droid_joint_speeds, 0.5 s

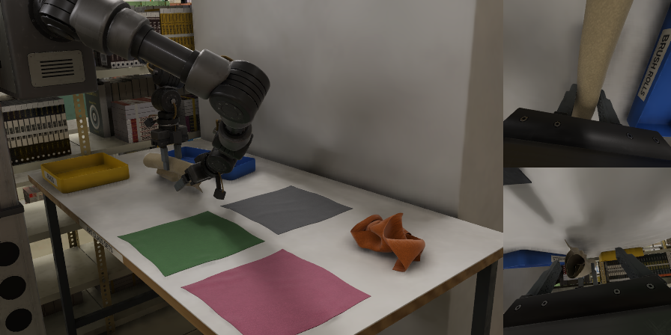R joints 55 45 -106 99 -11 12 36, 405 -110 60, 1 84 -55, -100 -4 -8, 101. L joints 78 6 -114 97 -65 -15 96, 423 53 71, 0 -2 -100, 99 11 -1, 35. Torso joints 858. Base. Camera -282 -1322 514, 57 77 -29, 80 -60 -4

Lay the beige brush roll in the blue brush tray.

[0.00, 0.00, 0.00, 0.00, 0.00, 0.00, 0.00, 0.08, 0.05, 0.19, 0.01, -0.04, 0.06, 0.11, -0.03, 0.76, -0.001, 0.000, 0.000, 0.000]
